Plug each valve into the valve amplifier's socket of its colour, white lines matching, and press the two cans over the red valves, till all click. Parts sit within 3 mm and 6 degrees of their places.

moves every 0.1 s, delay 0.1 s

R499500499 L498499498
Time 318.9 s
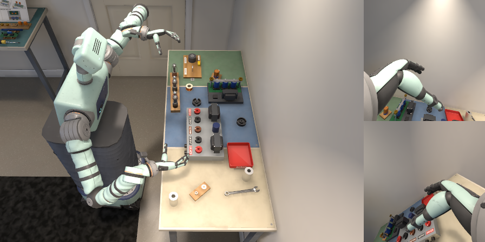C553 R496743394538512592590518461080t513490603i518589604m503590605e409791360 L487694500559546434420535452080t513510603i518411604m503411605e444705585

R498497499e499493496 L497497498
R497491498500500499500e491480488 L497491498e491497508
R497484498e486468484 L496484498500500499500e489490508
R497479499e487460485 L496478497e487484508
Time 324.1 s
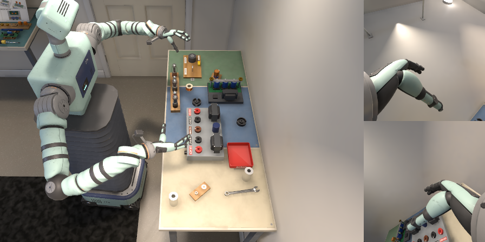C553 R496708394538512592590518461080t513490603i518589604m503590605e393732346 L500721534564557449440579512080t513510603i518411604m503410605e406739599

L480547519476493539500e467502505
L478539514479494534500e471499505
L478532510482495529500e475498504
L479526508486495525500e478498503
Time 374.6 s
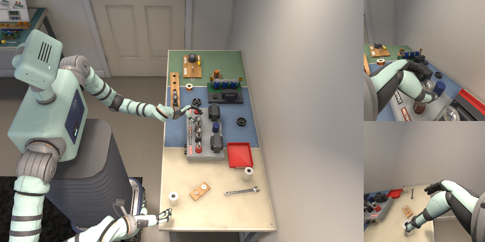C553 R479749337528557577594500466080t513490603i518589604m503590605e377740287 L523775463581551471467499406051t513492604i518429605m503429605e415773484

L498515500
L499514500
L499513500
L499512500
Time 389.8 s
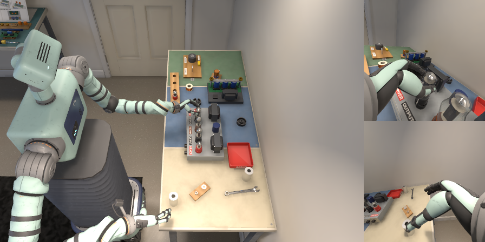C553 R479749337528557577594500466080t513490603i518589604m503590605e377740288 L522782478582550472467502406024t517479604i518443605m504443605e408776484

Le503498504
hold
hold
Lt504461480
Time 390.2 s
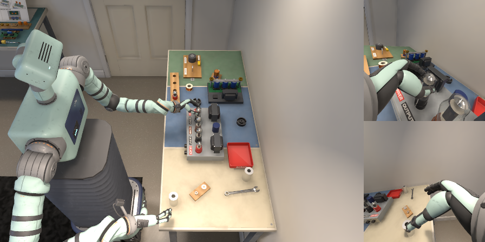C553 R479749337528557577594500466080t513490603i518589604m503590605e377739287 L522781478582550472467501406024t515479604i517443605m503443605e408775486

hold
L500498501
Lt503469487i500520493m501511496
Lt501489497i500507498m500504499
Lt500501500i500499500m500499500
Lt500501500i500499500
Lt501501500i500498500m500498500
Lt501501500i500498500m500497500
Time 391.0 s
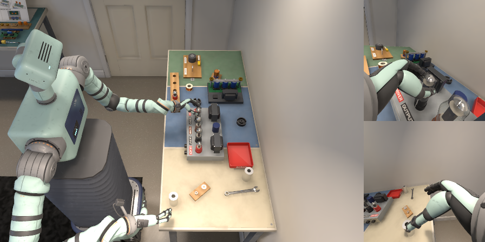C553 R479749337528557577594500466080t513490603i518589604m503590605e377739287 L523780479582550472467501406028t514483604i517441605m503441605e409775486

Lt501505500i500494500m500494500
Lt499510500i500489500m500489500
Lt498508500i500492500m500492500
Lt498504500
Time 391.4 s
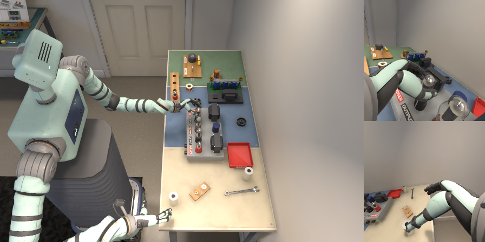C553 R479749337528557577594500466080t513490603i518589604m503590605e377740288 L523780479582550472467501406043t515489605i517433605m503433605e409775486

Li501499500
hold
L499500500
L496494501e500499506
L493486503e498499508
L490480504500501501500e497500506
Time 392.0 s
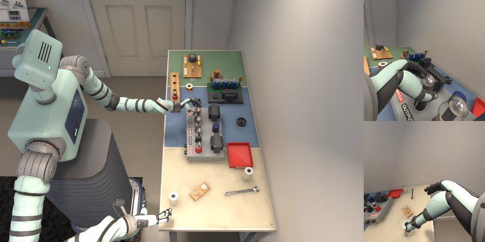C553 R479749337528557577594500466080t513490603i518589604m503590605e377740287 L522779479582550472467501406047t513491605i518431605m503431605e409775487

L489476506e497500506
L487470514500503500500
L486465522500507500500
L485462527500509500500e495492533
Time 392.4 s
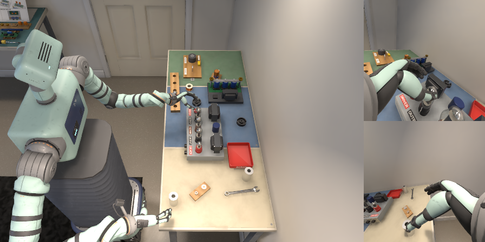C553 R479749337528557577594500466080t513490603i518589604m503590605e377740287 L518770481581551471466501406047t513491605i518431605m503431605e407775491

L484461530500509500500e496488538
L483461532499510500500e494484541
L482464533499512500500e490480545
L479475537500514500500
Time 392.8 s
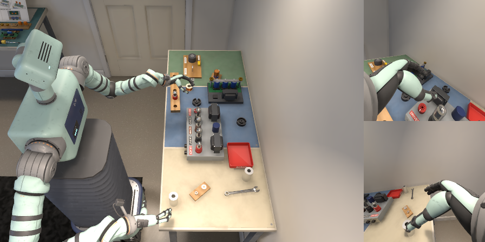C553 R479749337528557577594500466080t513490603i518589604m503590605e377739288 L511753493576551460454501411047t513491605i518431605m503431605e405770507

L478489541500515500500
L479510539499515500500
L481530535499514500500
L484541530499512499500
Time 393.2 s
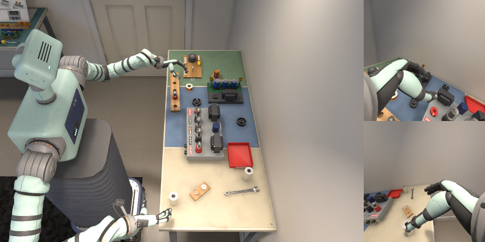C553 R479749337528557577594500466080t513490603i518589604m503590605e377740288 L500746511564551443434500425047t513491605i518431605m503431605e391759526

L486545526500511500500
L487547524500510500500e482492507
L487547524500509500500e490498501
L488546524500509500500e498505495
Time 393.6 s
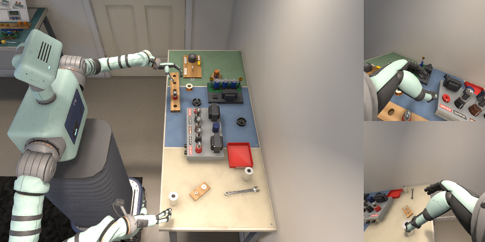C553 R479749337528557577594500466080t513490603i518589604m503590605e377740288 L493764522554550432422500438047t513491605i518431605m503431605e379754532

L489543522500509500500e505511490
L491533515501508500500
L494522510501506500500
L497512505
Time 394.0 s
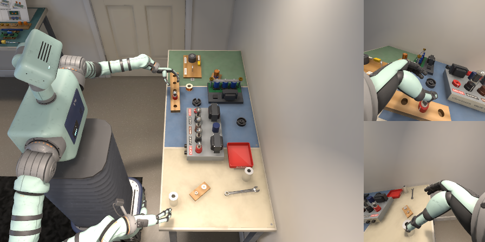C553 R479749338528557577594500466080t513490603i518589604m503590605e377740288 L488782532545550426414500449047t513491605i518431605m503431605e380758528

hold
hold
hold
L501510496t500496500i500502500m500501500
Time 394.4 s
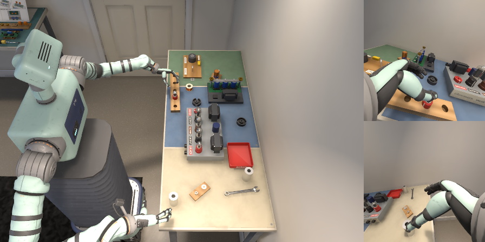C553 R479749337528557577594500466080t513490603i518589604m503590605e377739288 L487785533543550425413500451047t513491605i518431605m503431605e381759527

L502521493t501482498i499511499m501506499
L504527490t500495500i500503500m500502500
L505530489t499502500i500499500m500501500
L505525491
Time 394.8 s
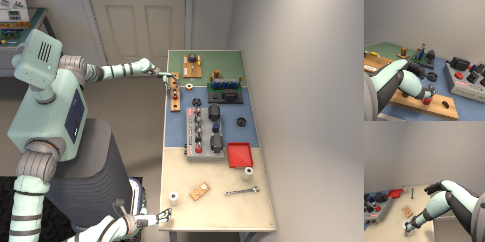C553 R479749337528557577594500466080t513490603i518589604m503590605e377739288 L488791531543550425413500451034t514482604i517437605m503434605e383762524

L503517494
L501509497t500502500
hold
hold
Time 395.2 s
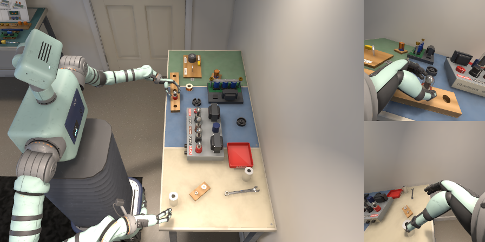C553 R479749337528557577594500466080t513490603i518589604m503590605e377739288 L490800527543550425413500451041t513488604i518433605m503433605e386765520

Lt500497500i500503500m500503500
Lt500495500i500505500m500505500
Lt500495500
Lt500495500i500505500m500505500
Lt500496500i500505500m500505500
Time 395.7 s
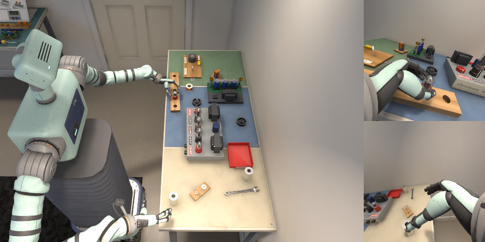C553 R479749337528557577594500466080t513490603i518589604m503590605e377739288 L490800527543550425413500451034t513484605i518437605m503438605e386765520

Lt500496500i500505500m500505500
Lt500496500i500505500m500505500
Lt500496500i500505500m500505500
Lt500501500i500501500m500505500
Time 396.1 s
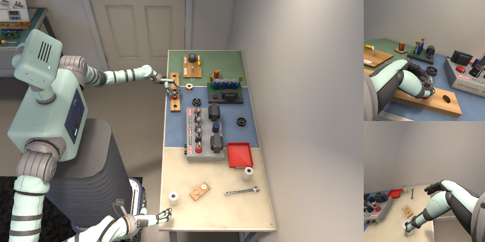C553 R479749337528557577594500466080t513490603i518589604m503590605e377739288 L490800527543550425413500451024t513480605i518443605m503443605e386765520

Lt500495499i500503499m500501499
Lt501488497i500506498m500502498
Lt501483495i500508497m500503498
L499500500t501485496
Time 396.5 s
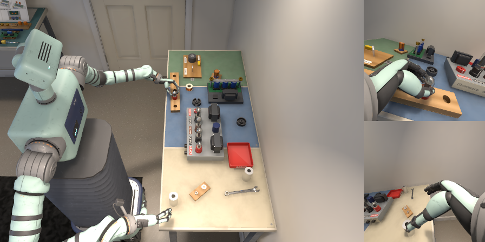C553 R479749337528557577594500466080t513490603i518589604m503590605e377739288 L490800527543550425413500451023t513480605i518444605m503445605e386765520

L500492500t501485496i499509498m500505499
L500483500
L501475498500499500500m500506498
L502468496500497500500
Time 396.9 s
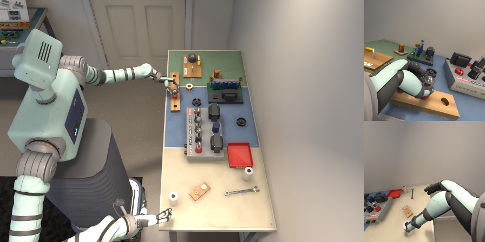C553 R479749337528557577594500466080t513490603i518589604m503590605e377739288 L490797527543550425413500451021t513478604i518444605m503444605e385764522

L505460494500494500500
L507454491500493500500
L507452490500492500500e495482517
L508452489499492499500e500489510
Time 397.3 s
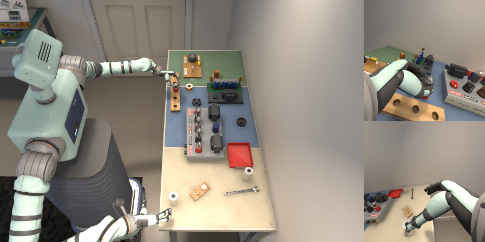C553 R479749337528557577594500466080t513490603i518589604m503590605e377739288 L493778525548551429417500444021t513478604i517444605m503444605e380756530

L509452489499491499500e506494505
L509452489499491500500e512498502
L511453487499491500500
L514456484499491500500
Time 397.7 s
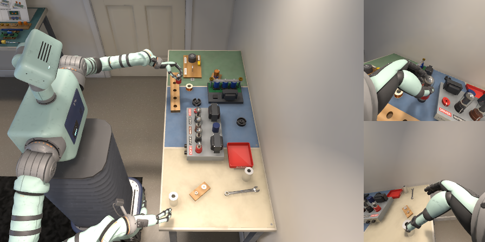C553 R479749337528557577594500466080t513490603i518589604m503590605e377739288 L497757520557551436425500433021t513478604i517444605m503444605e382753533

L520464478500490500500
L525476472500490499500
L527498470499490499500
L527520470499490500500
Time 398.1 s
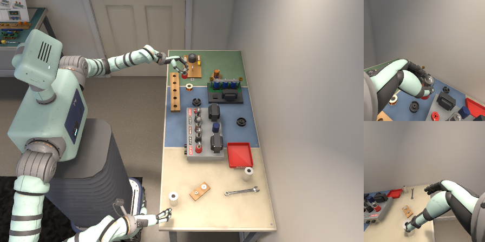C553 R479749337528558577594500466080t513490603i518589604m503590605e377740287 L506741511566551445436500423021t513478604i517444605m503444605e397754530

L522535474500490500500
L517543479500490500500
L513547483500491500500
L511548485500491500500e500518468
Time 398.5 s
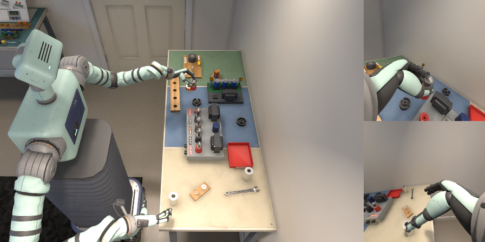C553 R479749337528558577594500466080t513490603i518589604m503590605e377740287 L517754500574550456449500414021t513478604i517444605m503444605e407765514

L510547487500491500500
L509544489501493500500
L506536493501495500500
L502525497
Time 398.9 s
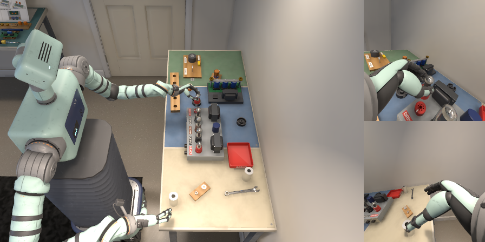C553 R479749337528557577594500466080t513490603i518589604m503590605e377740287 L522774494579550465460500409021t513478604i517444605m503444605e407772500

L500513499
hold
hold
hold
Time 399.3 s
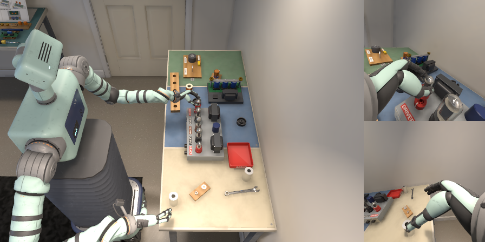C553 R479749337528557577594500466080t513490603i518589604m503590605e377740287 L523780493580551467461500408021t513478604i517444605m503444605e407773497

L498504501500499499500
L497509501500499498500
L498511500e496501501
L500511500500500499500
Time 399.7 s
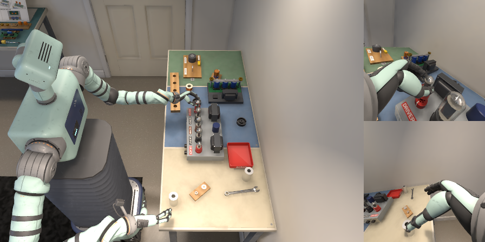C553 R479749337528557577594500466080t513490603i518589604m503590605e377740287 L522782493581549468462501407021t513478604i517444605m503444605e406774496

L500510501
L499509500
L499506500
hold
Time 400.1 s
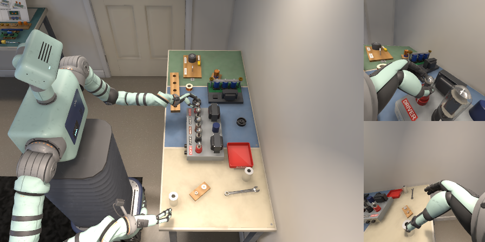C553 R479749337528557577594500466080t513490603i518589604m503590605e377740287 L522787493581549468462501407021t513478604i517444605m503444605e405774496

hold
L499505501t502482495i500513496m501507498
L499508501t503470488i500521492m501511496
L500509500t505462481i499526488m501514494
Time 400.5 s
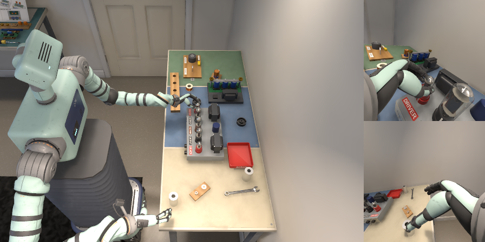C553 R479749337528557577594500466080t513490603i518589604m503590605e377740287 L522788494581549468462501407020t513478604i518445605m503444605e405774495

L500511500t504462480i498526487
L500513500t504461480i496527487m500515494
L500515500t503462480
L500514501t503461479
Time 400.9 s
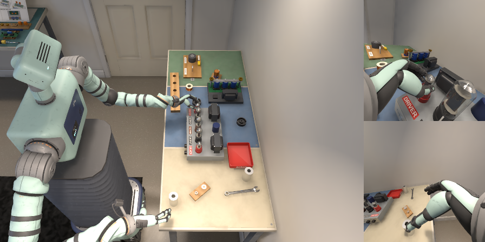C553 R479749337528557577594500466080t513490603i518589604m503590605e377740288 L522789493582548468462502407019t516476604i520445605m504445605e405775495

hold
hold
L501509500
L501504500
L501499500
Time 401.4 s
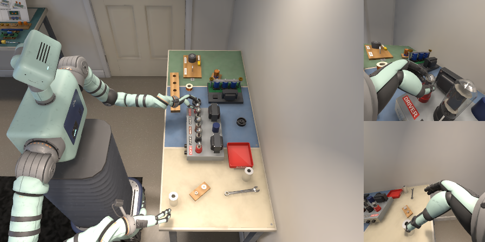C553 R479749337528557577594500466080t513490603i518589604m503590605e377740288 L522789493582548468462502407019t516476604i520445605m504445605e404775495

L501496500
L500497500
hold
hold
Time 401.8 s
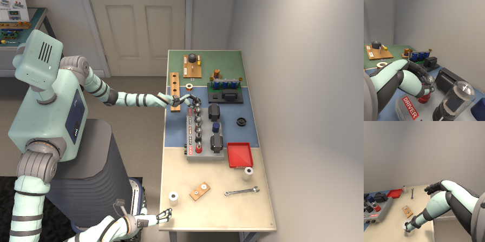C553 R480749337527557577594500466080t513490603i518589604m503590605e377740287 L522788493581549468462501407019t513477604i520445605m502445605e405775495

Lt503478492i498514495m501508497
Lt501500500i500501500m500501500
Lt500501500i500499500m500499500
Lt500501500i501498500m500498500
L499500500t501501500i500498500m500498500
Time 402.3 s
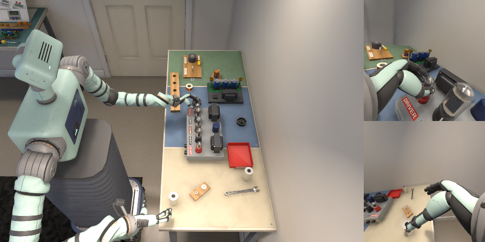C553 R479749337528557577594500466080t513490603i518589604m503590605e377740287 L522788493581549468462501407023t513479605i519443606m502443606e405775495

Lt501502500i500498500m500497500
Lt500508500i499492500m500493500
Lt500512500i499488500m501488500
Lt499514500i499486500m501486500
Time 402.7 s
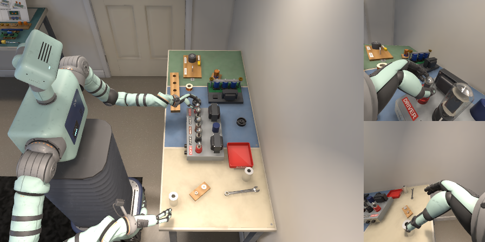C553 R479749337528557577594500466080t513490603i518589604m503590605e377740287 L522788493581549468462501407033t513484605i519438606m502438606e405775495

hold
Lt500505500
Li499499500
L498498501e500498505
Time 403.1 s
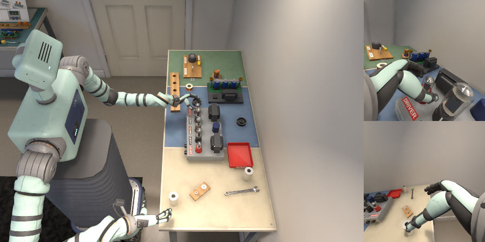C553 R479749337528557577594500466080t513490603i518589604m503590605e377740287 L522788493581549468462501407055t513495605i519427606m503426606e405775495

L496492502
L493487503
L492482504
L493474503
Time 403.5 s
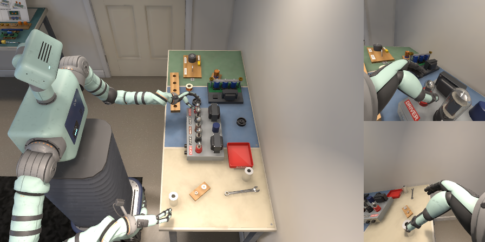C553 R479749337527557577594500466080t513490603i518589604m503590605e377740288 L520783494581549468462501407056t513495605i518427606m503426606e404774497

L495467502
L497462501e508496506
L499460501e512494506
L500466501e512495503
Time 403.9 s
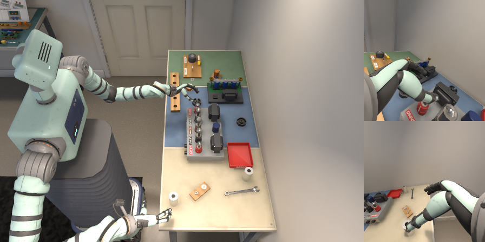C553 R479749337528557577594500466080t513490603i518589604m503590605e377740288 L518767495581549468462501407056t513495605i518427606m503426606e404773499

L500476500e510496501
L499486500
hold
hold
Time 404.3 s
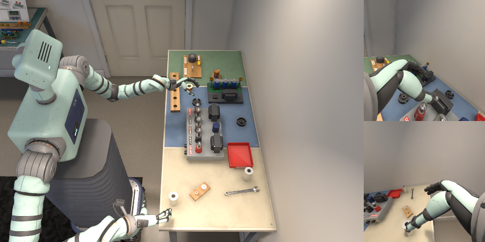C553 R479749337528557577594500466080t513490603i518589604m503590605e377739288 L518758495581549468462501407056t513495605i518427606m503426606e408772500

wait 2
B500500499
B501500490
B503500473
B505500456
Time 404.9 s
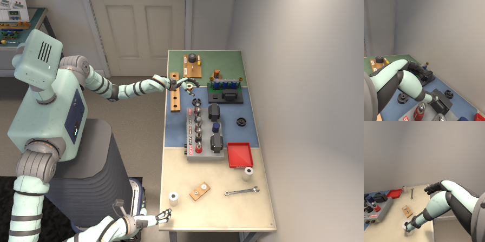C553 R479749336528557577594500465080t513490603i518589604m503590605e375740288 L519758493581549467461501408056t513495605i518427606m503426606e410772499

B505501446
B506501442
B506500445
B504500456
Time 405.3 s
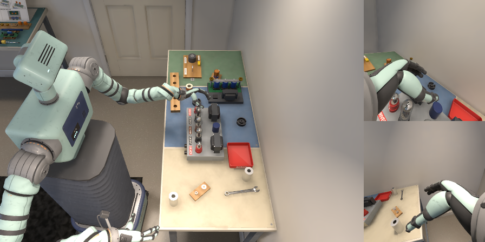C553 R468749322540557571587500451080t513490603i518589604m503590605e358739289 L532758471575549455447501415056t513495605i518427606m503426606e425772493

B502501473
L495497498500500500500 B501500490
hold
hold
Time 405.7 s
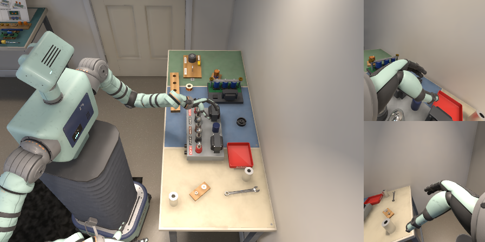C553 R461749314546558567582500443080t513490603i518589604m503590605e347739292 L539759457570549448440501420056t513495605i518427606m503426606e433772488

hold
L500501500
hold
hold
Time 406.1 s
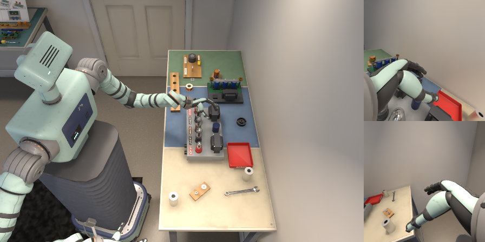C553 R460749314546558568582500443080t513490603i518589604m503590605e347739292 L538758457570549448440501420056t513495605i518427606m503426606e433772488

hold
hold
hold
L494503491500502500500
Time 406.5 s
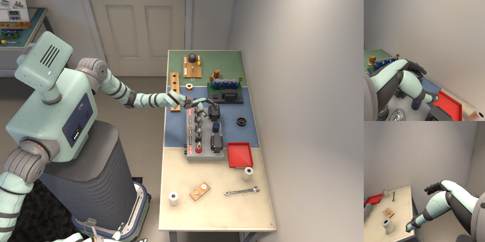C553 R460749314546558568582500443080t513490603i518589604m503590605e347739292 L538758457570549448440501420056t513495605i518427606m503426606e432772488

L489506482500504500500
L483509472500507500500
L477512463500509500500e490505495
L475513459500509500500e489505495
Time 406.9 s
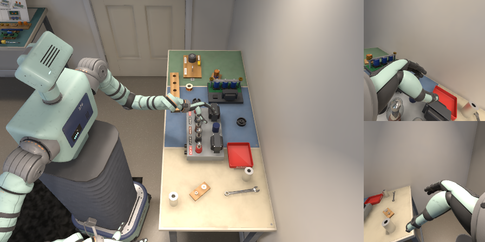C553 R461749314546558567582500443080t513490603i518589604m503590605e347739292 L535760452568549445437501423056t513495605i518427606m503426606e430773486

L475514458500510500500e490505493
L475515457500511500500e491504493
L475514457500510500500e492504492
L475514457500510500500e493503492
